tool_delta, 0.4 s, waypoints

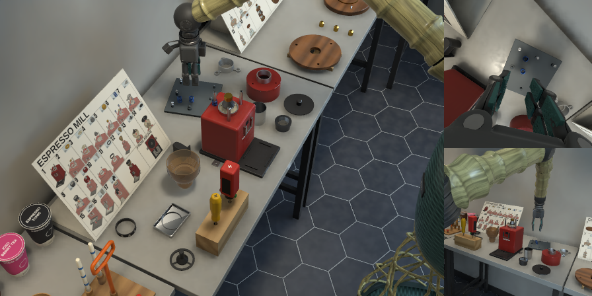R -105 1310 1459, 0 100 0, 8 0 100, 42. Base. Camera 1452, 0 75 66, 100 0 0

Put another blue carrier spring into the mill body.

R508514575500501496500 B500500500
